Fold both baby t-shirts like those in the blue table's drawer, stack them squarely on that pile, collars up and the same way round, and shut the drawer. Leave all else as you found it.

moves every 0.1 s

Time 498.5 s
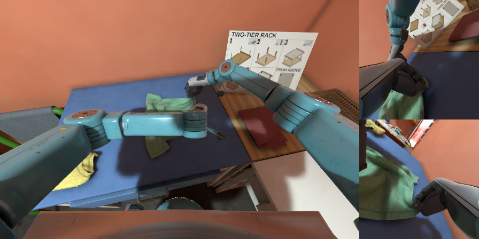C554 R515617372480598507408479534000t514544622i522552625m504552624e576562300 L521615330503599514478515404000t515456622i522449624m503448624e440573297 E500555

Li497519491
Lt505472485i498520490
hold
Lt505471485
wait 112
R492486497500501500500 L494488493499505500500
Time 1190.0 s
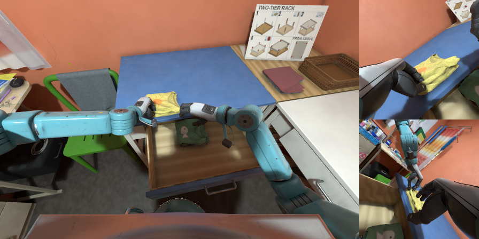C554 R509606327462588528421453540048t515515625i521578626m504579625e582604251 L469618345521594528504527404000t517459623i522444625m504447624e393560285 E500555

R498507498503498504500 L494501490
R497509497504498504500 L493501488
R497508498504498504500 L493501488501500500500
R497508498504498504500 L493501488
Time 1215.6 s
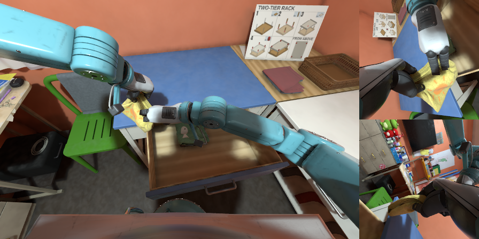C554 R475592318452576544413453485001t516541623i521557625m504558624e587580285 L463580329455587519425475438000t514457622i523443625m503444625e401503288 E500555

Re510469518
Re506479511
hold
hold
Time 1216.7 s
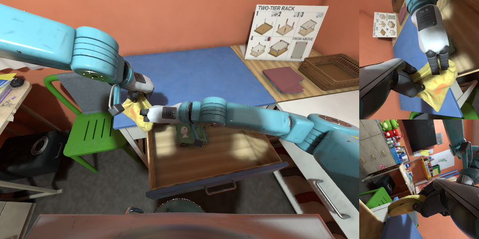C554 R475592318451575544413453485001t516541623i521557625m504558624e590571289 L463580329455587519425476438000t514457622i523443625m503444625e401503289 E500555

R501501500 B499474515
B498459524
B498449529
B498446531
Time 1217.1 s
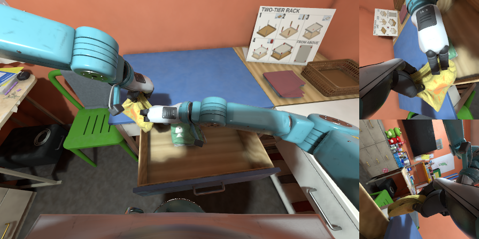C554 R475592318451575544413453485001t516541623i521557625m504558624e588571289 L463580329455587519425476438000t514457622i523443625m503444625e399503290 E500555

B498449529
B498458524
B498472517
B499488508
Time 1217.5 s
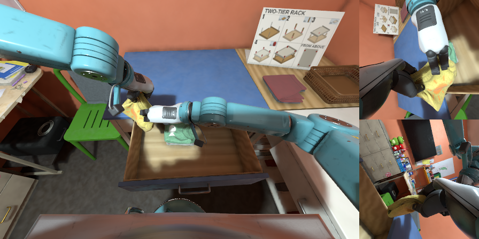C554 R475592318451575544413453485001t516541623i521557625m504558624e589571289 L463580329455587519425475438000t514457622i523443625m503444625e400503289 E500555

hold
L498500500500500500500
hold
hold
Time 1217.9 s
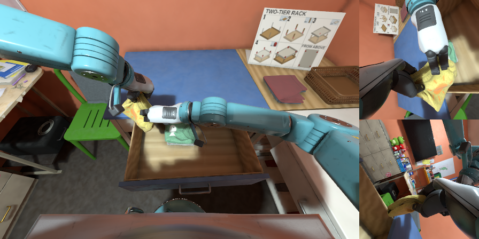C554 R475592318451575544413453485001t516541623i521557625m504558624e590571289 L463580329455587519425475438000t514457622i523443625m503444625e401503289 E500555

L500499500
hold
hold
hold
R508506499500502500500 L509506500500502500500
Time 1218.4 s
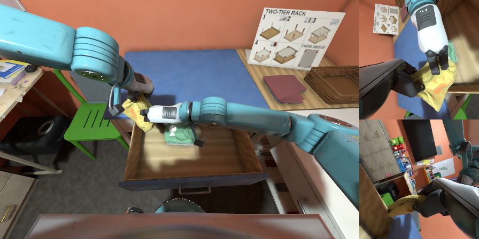C554 R475592318451575544413453485001t516541623i521557625m504558624e590571289 L463580329455587520425475438000t514457622i523443625m503444625e401503289 E500555

R516512499500505500500 L518512501500505500500
R521516499499506500500 L524514502500506500500
R521516499499506500500 L524514502500505500500t505472485
R520516499500506500500 L522514502500505500500
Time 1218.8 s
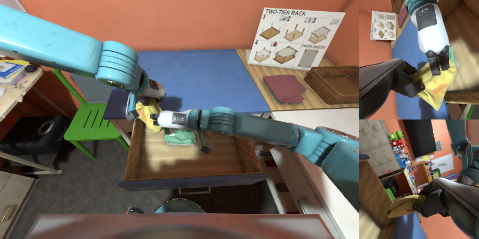C554 R483597318454575547412453491001t516541623i521557625m504558624e596576282 L472585330456587523421475444000t514457622i523443625m503444625e408506294 E500555

R519517499500506500500 L521515501500506500500
R515520500 L517518501e515508510
R511524501500502500500 L511522501501502500500
R509527501499502499500 L508525501
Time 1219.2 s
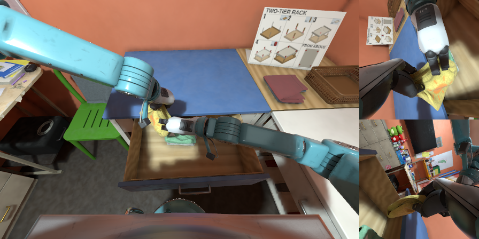C554 R489606317457575550412452496001t516541623i521557625m504558624e600580275 L479594330457587525418475448000t514457622i523443625m503444625e415509298 E500555

R508526501 L507524501501501500500
R508526500500501500500 L507524501
R507524501 L507523501501501500500
R505516500 L504515501
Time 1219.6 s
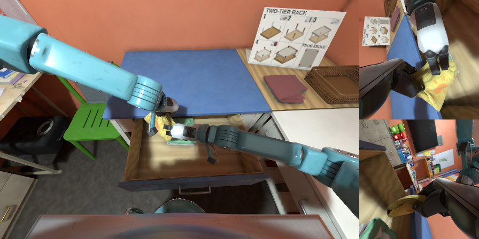C554 R492615318458575551412453497001t516541623i521557625m504558624e601583271 L482603330458586527418475449000t514457622i523443625m503444625e419517302 E500555

R502507500
L500500500
hold
hold
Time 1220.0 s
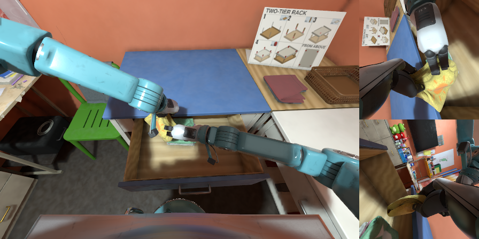C554 R493616318458575551412453497001t516541623i521557625m504558624e601583271 L482604331458586527418476449000t514457622i523443625m503444625e420518302 E500555

hold
hold
hold
hold
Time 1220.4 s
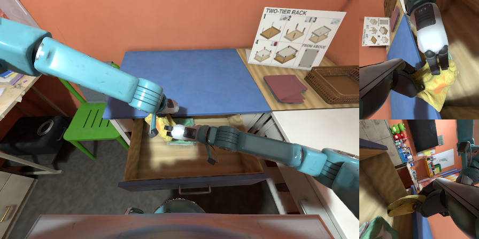C554 R493616318458575551412453497001t516541623i521557625m504558624e601583271 L482604331458586527418476449000t514457622i523443625m503444625e420518302 E500555

hold
hold
hold
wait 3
R500507502 L499506502
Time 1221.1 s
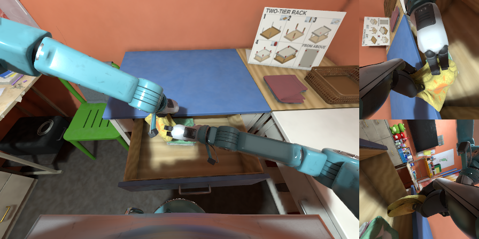C554 R493616318458575551412453497001t516541623i521557625m504558624e601583271 L482604331458586527418476449000t514457622i523443625m503444625e420518302 E500555

R500513504 L499513504501500501500
R499517505 L499517505e506509503
R499517505 L500516505
R502515504500501499500 L502514504501501500500
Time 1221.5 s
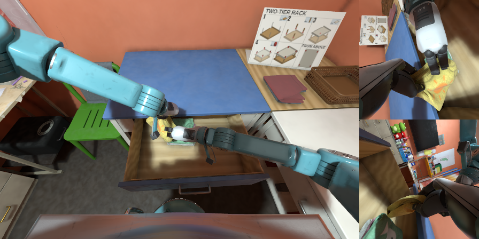C554 R492622320458575551412452497001t516541623i521557625m504558624e599584271 L482611333457586528418475449000t514457622i523443625m503444625e422523304 E500555

R504513503 L505513503501502500500
R505511503499501499500 L506511504502502501500
R506512503 L507510504501503501500
R508511502500500498500 L509511503501504500500
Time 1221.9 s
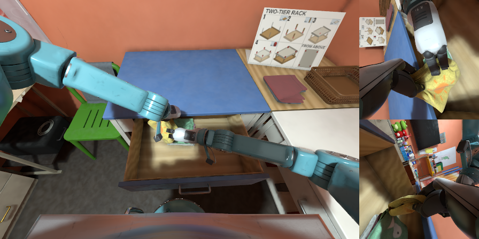C554 R494628321459576550411454499001t516541623i521557625m504558624e599585271 L484616334457585531416475451000t514457622i523443625m503444625e425527305 E500555

R510511500501500498500 L512511502502505500500
R511511499501500498500 L514511501502505501500
R511511498501500498500 L515511501501506501500e510513502
R511511499501500498500i498478489 L514511502501506500500e505519501
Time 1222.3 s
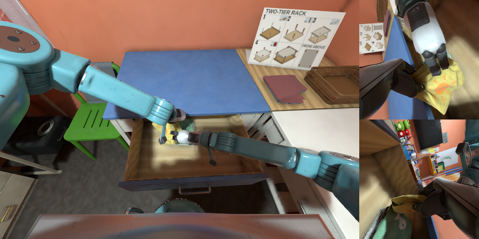C554 R498632321461576552410456498001t516541623i521557625m504558624e601584269 L490621335458584535413475457000t514457622i523443625m503444625e429532306 E500555

R510511499501500498500 L514512501502506500500e502523500
R511511499502500498500 L514512501503507500500e503525500
R511511500502500498500 L515513502504508500500e503525499
R511511500502500498500 L515514503504509501500e503526498
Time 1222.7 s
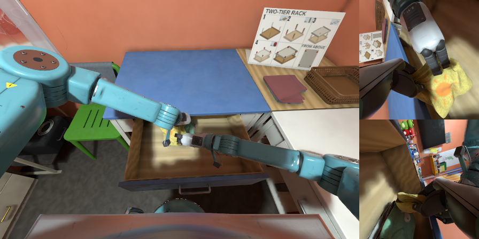C554 R503637321463576554409458497001t516541623i521557625m504558624e603584267 L496626336462582542409477465000t514457622i523443625m503444625e430541306 E500555

R511511501503500498500 L515513504504509501500e503526496
R512511500503500498500 L515514503504509501500e504524496
R511510500503500498500 L514513502504509500500e506518497
R507507500 L510508501503506500500
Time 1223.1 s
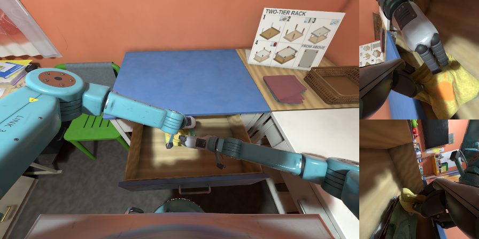C554 R508641321465575557408461495001t516541623i521557625m504558624e605585265 L503632338467579551406477475000t514457622i523443625m503444625e432551305 E500555

hold
R500500500 L500500500
hold
hold
